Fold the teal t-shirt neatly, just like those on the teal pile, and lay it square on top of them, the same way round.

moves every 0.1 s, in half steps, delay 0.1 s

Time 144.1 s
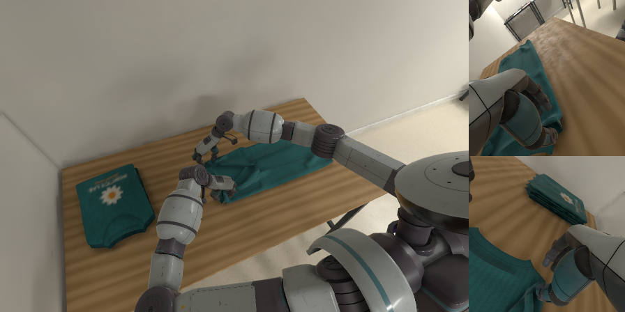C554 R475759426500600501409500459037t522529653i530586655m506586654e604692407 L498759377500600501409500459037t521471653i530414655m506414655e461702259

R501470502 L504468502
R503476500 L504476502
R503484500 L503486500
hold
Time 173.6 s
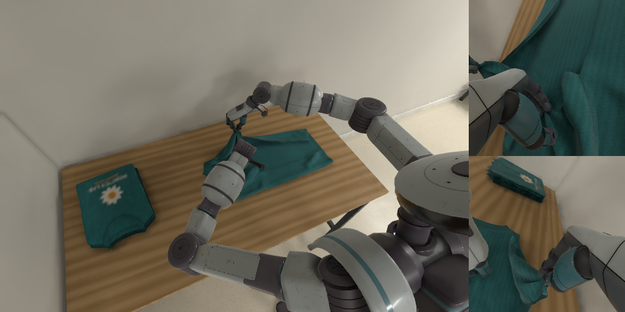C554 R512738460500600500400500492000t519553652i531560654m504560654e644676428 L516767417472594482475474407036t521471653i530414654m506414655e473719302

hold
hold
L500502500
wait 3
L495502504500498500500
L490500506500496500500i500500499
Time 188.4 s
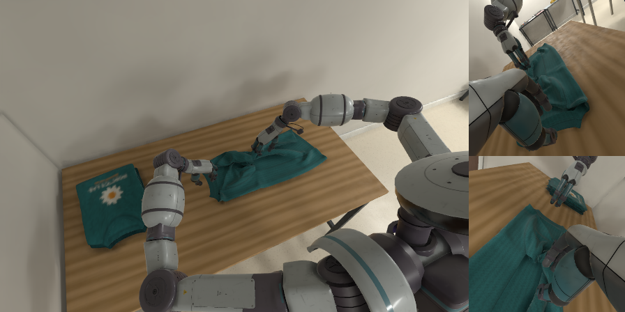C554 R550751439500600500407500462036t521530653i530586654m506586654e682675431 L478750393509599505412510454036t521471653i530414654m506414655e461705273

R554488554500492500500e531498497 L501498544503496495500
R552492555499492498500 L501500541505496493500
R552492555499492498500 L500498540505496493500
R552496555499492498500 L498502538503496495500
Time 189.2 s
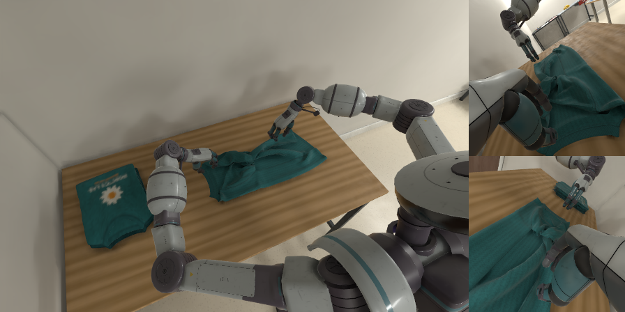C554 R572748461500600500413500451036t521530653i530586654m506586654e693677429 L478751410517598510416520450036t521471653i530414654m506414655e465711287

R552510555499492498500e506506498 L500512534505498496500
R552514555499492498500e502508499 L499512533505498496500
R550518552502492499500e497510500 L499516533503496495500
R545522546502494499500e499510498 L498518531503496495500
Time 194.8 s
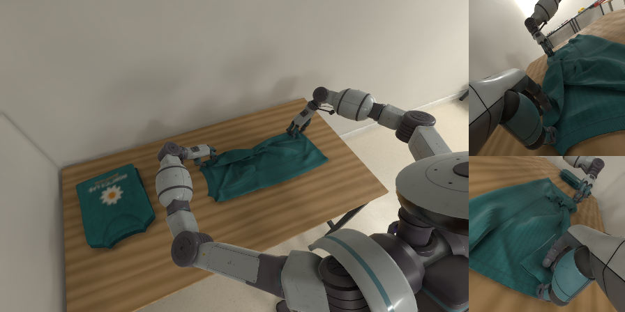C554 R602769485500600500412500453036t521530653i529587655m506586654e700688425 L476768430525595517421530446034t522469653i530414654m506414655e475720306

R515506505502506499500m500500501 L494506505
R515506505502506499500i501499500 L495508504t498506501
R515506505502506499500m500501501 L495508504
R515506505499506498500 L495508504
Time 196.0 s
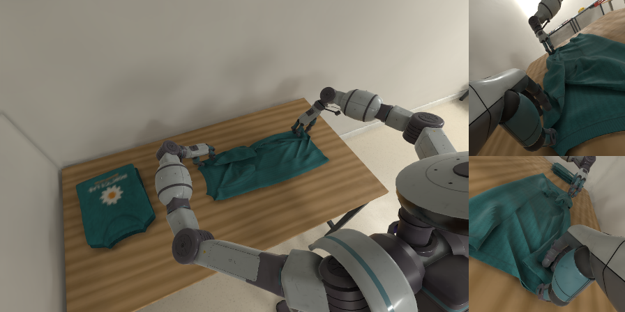C554 R610769487499600500407499462036t521530653i530586654m505586654e707688423 L475767432525595517421530447037t521471653i530414654m506414655e476719308

Ri500499500
hold
Rm501500501
hold
Lt499503501
Ri500499501
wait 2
Lt500503500
R500506503
R498506504
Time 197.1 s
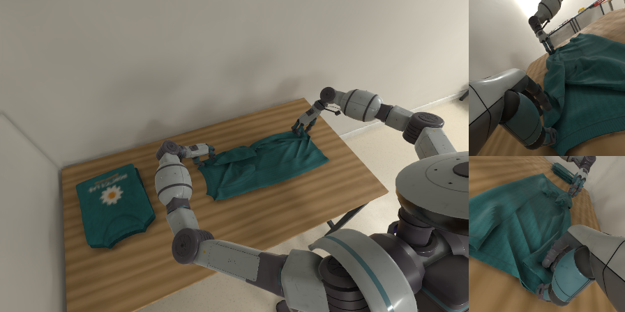C554 R610769487499600500407499462036t521530653i530586655m506586654e707688423 L475767432525595517421530447036t521471654i530414654m506414655e475719308

R495506507
R493504511500498497500
R492504512i500500499
R493506514500498497500m499501500
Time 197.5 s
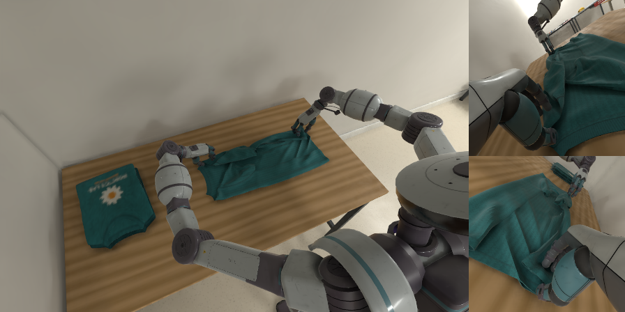C554 R610769488500600500408500462036t521530653i530585655m506586655e706688424 L475767432525595517421530447037t521471653i530414654m506414655e475719308

R493504514502498499500
R493504514502496499500
R493504511
R494504508
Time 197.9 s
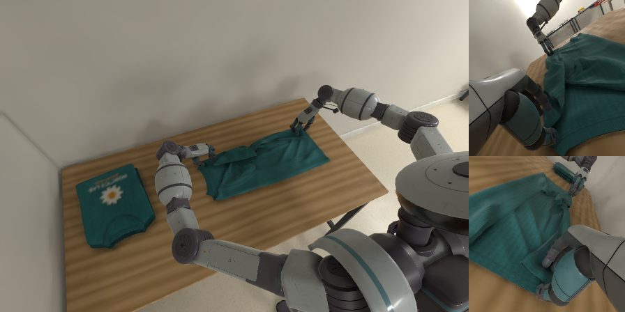C554 R608769490500600500408500460036t521530653i530586654m505586654e702688425 L475767432525595517421530447037t521471653i530414654m506414655e475719308

Rm500501501
R498504504i500501501 Lt499502500
hold
hold
hold
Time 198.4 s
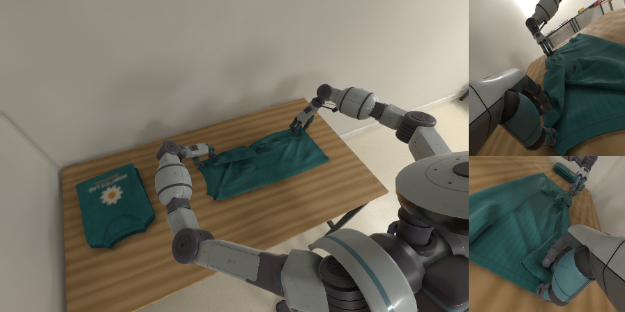C554 R608769491501600500409501459036t521530653i530586655m506587655e701689425 L475767432525595517421530447036t521471653i530414654m506414655e475719308

hold
L500498500t500502501
L500490500
L503480500
Rm501500500 L507470502t500499500
L515458505500496500500t500498499
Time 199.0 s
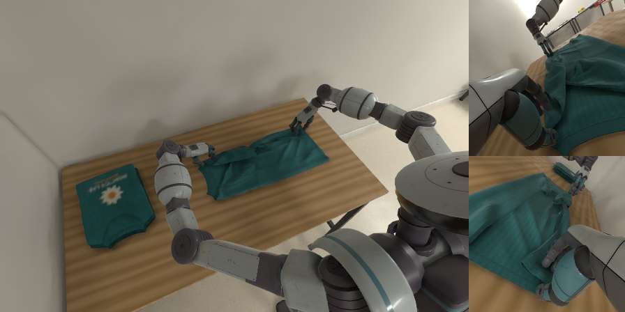C554 R608769492501600500409501459036t521530653i530586655m506586655e701689425 L475765432525595517421530447038t521473654i530414654m506414655e475719308

L524452506500490500500
Ri500500499 L534450505500478500500
L542452506499466498500
Rm499500500 L552456508499460498500e481494440
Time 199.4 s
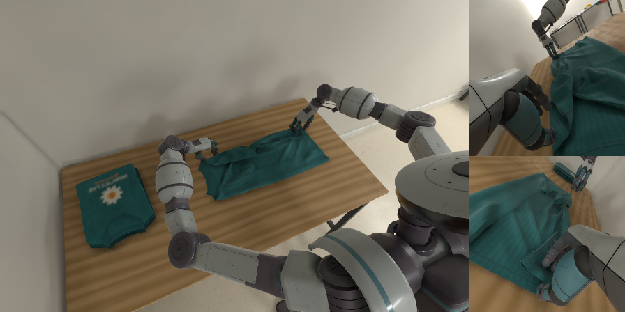C554 R608769492501600500409500459036t521530653i530586655m506586655e701689425 L479756433523595519425530441036t521471653i530414654m506414655e473717303

L559460510500460500500e480490446
L563466512500460500500e484490453
L566472512502460499500e489492465
Ri499500501m500501500 L566476512502460499500
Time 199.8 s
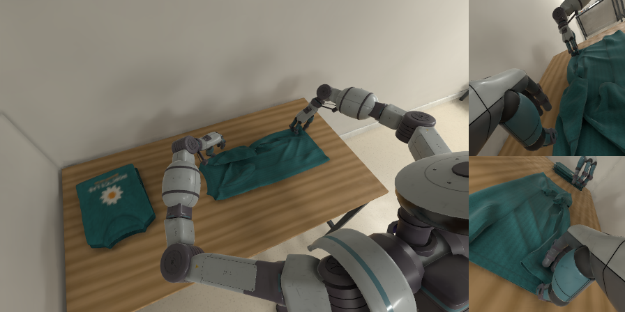C554 R608769492501600500409501459036t521530653i530586654m506586654e701689425 L490748435517596523445528422036t521471653i530414654m506414655e469716293

L569480512500460500500
L570484514500460500500
L571488516500460500500
L571494516500460500500
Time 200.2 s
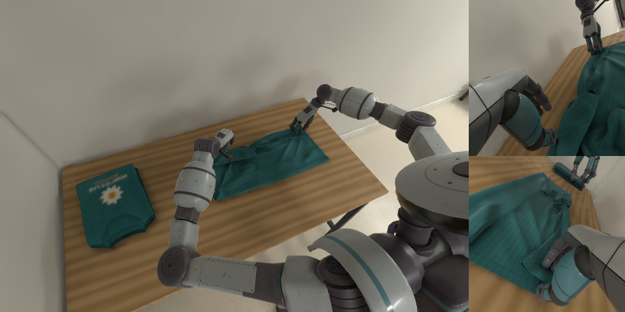C554 R608769492501600500409501459036t521530653i529586655m506586654e701689425 L502743437511596525466527410036t521471653i530414654m506414655e468715290

L571498516500460500500
L570502517500460500500
Ri501500500m500500501 L570508517498458501500
L567516517498458501500
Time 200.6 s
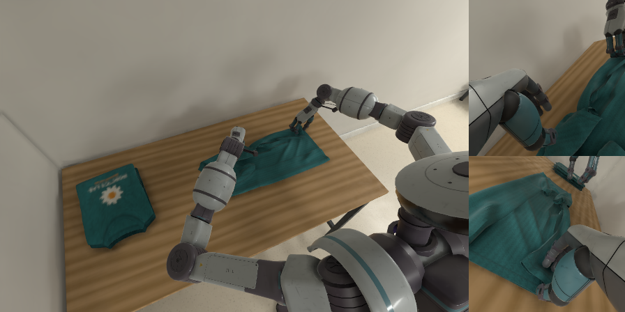C554 R608769492501600500409501459036t521530653i529586655m506587654e701689425 L518742440503596527496527404036t521471653i530414654m506414655e474723296

L565524515500460503500
L556534513500468503500
L546538511498476504500
L531540508497486503500
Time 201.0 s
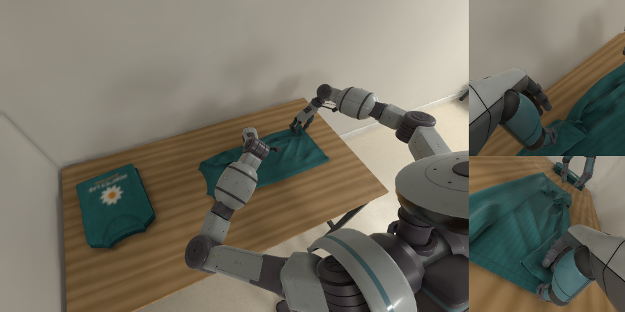C554 R608769492501600500409500459036t521530653i530586655m506586655e701688425 L530746443496596526522527406036t521471653i530414654m506414655e486735306

L520538504e518516508
L508532503
L503524500
Rm500501500 L501514502
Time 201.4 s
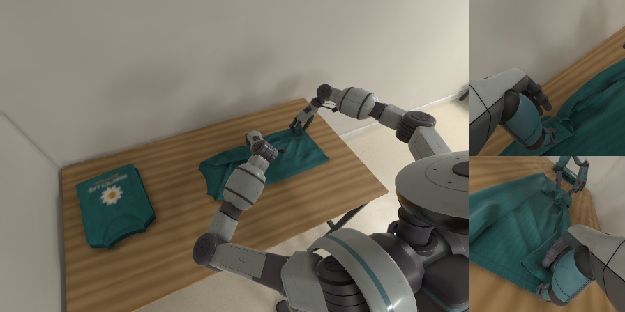C554 R608769492501600500409500459036t521530653i530586655m506586655e701689425 L535753444493597525527526407036t521471653i530414654m506414655e491739308

hold
hold
Ri499501500
hold
L500506500
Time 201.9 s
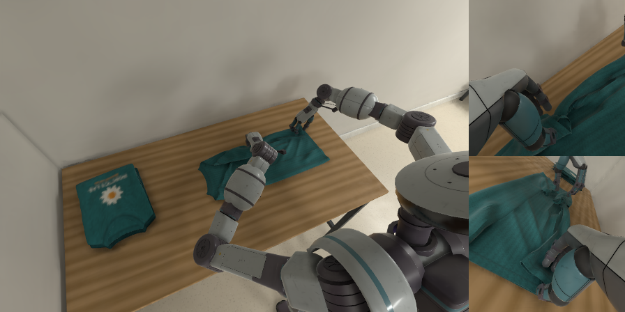C554 R608769492501600500409501459036t521530653i530586655m506586655e701689425 L535755444493597525527526407036t521471653i530414654m506414655e491740308

L500512500
L501518502
L501520502
L501522502
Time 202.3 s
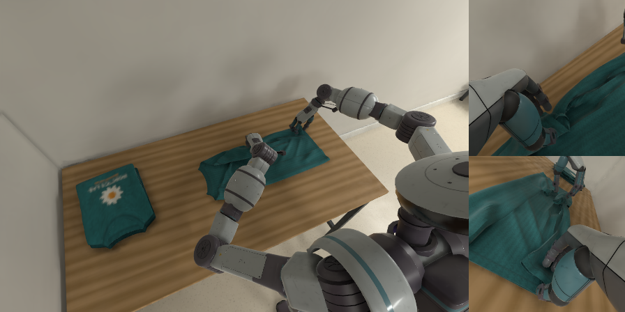C554 R608769492501600500409501459036t521530653i529586655m506587654e701689425 L535758444493597525527526407036t521471653i530414654m506414655e492741308

Ri501500500 L501522502
L501520502
L501516502
L501510502
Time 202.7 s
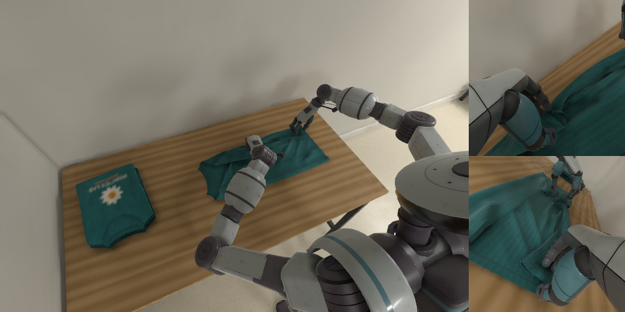C554 R608769492501600500409501459036t521530653i530586655m506586654e701689425 L535762444493597525527526407036t521471653i530414654m506414655e493742306

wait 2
Rm501500500 L500500500
Lt500499500i500501500m500502500
Lt500496500i500504500m500505500
Rm499500500 Lm500505500
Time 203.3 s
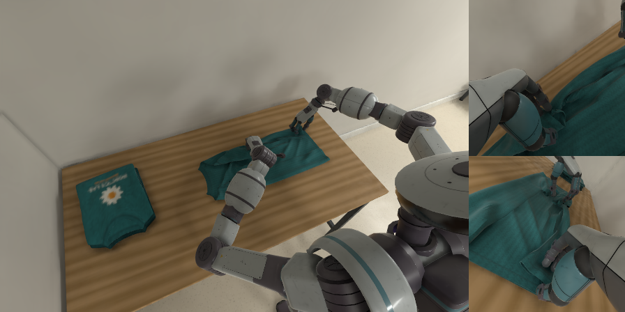C554 R608769492501600500409501459036t521530653i530586654m507586654e701689425 L536762444493597525527526407035t521470653i530414654m506415655e493743306

Ri499500500m499500500 Lt500496500i500504500m500505500
Lt500497500i500504500m500505500
Lt500497500i500504500m500505500
Lt500497500i500504500m500505500
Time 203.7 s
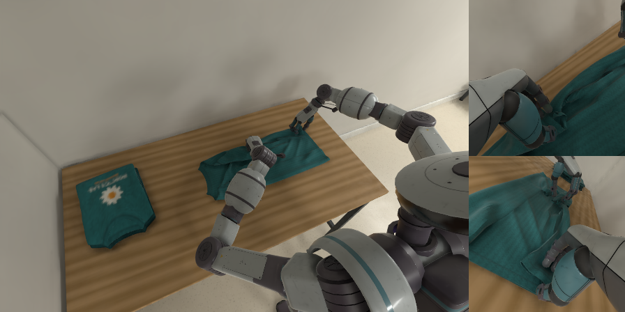C554 R608769492501600500409501459036t521530653i529586654m506586654e701689425 L536762444493597525527526407025t521466653i530420654m506421655e493743306

Lt500496500i500505500m500505500
Lt500496500i500505500m500505500
Lt500496500i500505500m500506500
Lt500496500i500505500m500506500
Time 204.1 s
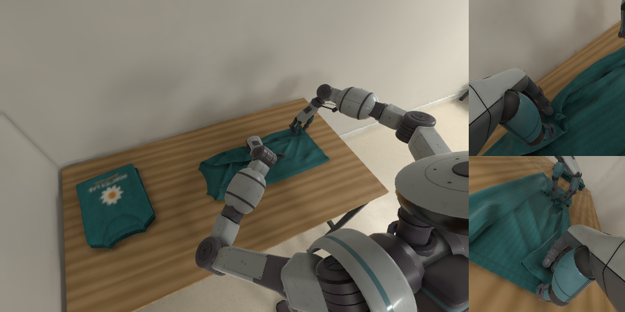C554 R608769492501600500409501459036t521530653i529586654m506586654e701689425 L536762444493597525527526407015t522461653i530425655m506427655e493743306

Lt500496500i500505500m500506500
Ri501500500 Lt500496500i500505500m500506500
Rm500500501 Lt500496500i500505500m500506499
Lt500496500i500505500m500506499
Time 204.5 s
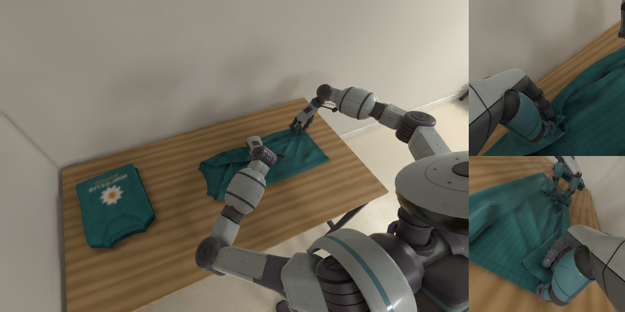C554 R608769492501600500409501459036t521530653i530586654m506586654e701689425 L536762444493597525527526407004t522457653i530431655m506434655e493743306

Lt500496500i500506500
Ri500500501 Lt499496500i500506499
Lt499496500
Lt500495500
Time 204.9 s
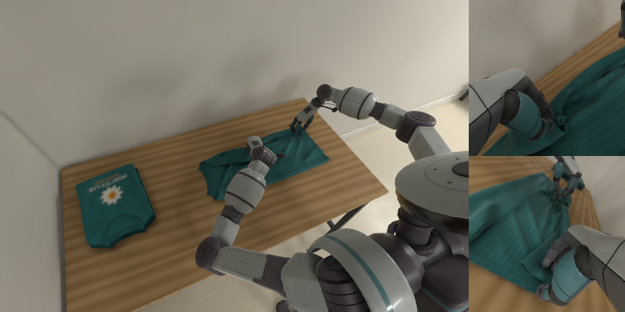C554 R608769492501600500409501459036t521530653i530586655m506586655e701689425 L536762444493597525527526407000t521453653i530437655m506439654e493743306

Rm500501500 Lt500494500m500501500
Lt500494500
Lt500493499m500501500
Ri500501500 Lt501485495i499509497m500505498
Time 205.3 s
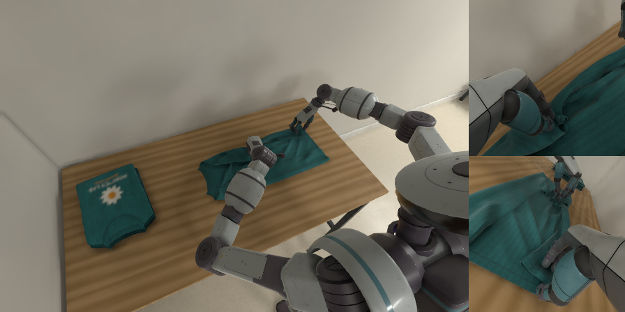C554 R608769492501600500409500459036t521530653i530586655m506586655e701689425 L536762444493597525527526407000t521451655i531436655m506438655e493743306

Ri499501499 Lt503473489i498518493m501510495
Lt504464483i498525489m501513493
hold
Lm502512493
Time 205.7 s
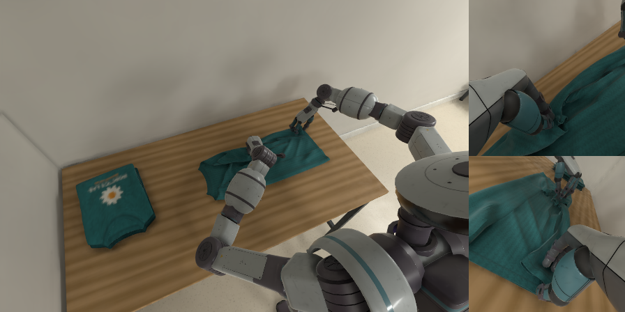C554 R608769492501600500409501459036t521530653i529586654m506586655e701689425 L536762444493597525527526407000t520447653i529436655m504443653e493743306

Li499525488m502506496
hold
hold
Ri501500501
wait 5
L500492500
Ri500501500 L497482500
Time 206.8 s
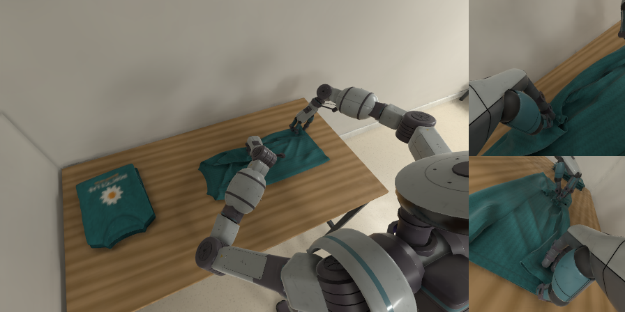C554 R608769492501600500409500459036t521530653i530586655m506586655e701689425 L536762444493597525527526407000t521446653i531436655m505444652e493743306

L496474498
L496474498e488486505
Rm500500499 L497476500
L497478500
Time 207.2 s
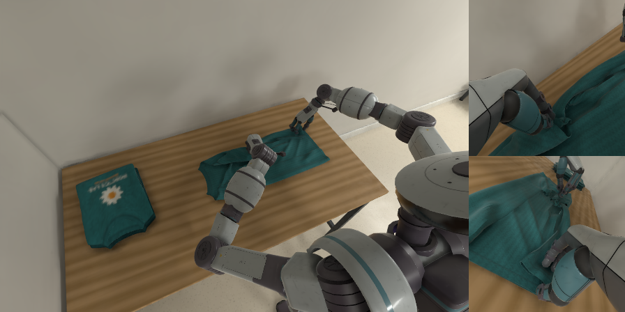C554 R608769492501600500409500459036t521530653i530586655m506586655e701689425 L535759443493597525527526407000t521446653i531436655m505444652e492741307

L497488500
Ri500501499 Lt501502500i499499499m501491502
Rm500500501
hold
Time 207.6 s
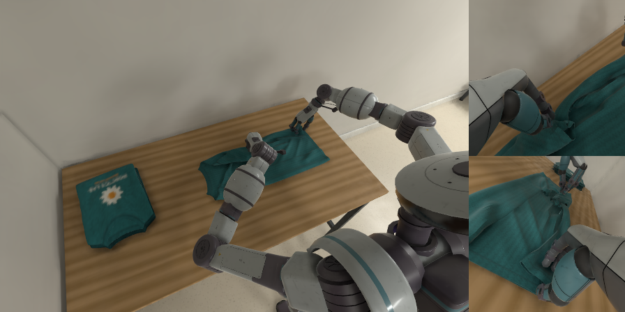C554 R608769492501600500409501459036t521530653i530586655m506586654e701689425 L535755443493597525527526407000t521446653i531436655m505443652e491740308

Lt502485495i499512496m501502499
Rt500503499 Lt503479492i499516494m501506497
Rt501507499i500498500m500499500 L501500502500502500500t503483494i499512495m500504498
Rt501509498i500497500 L500498500500506500500t502498497i500500498m500493500
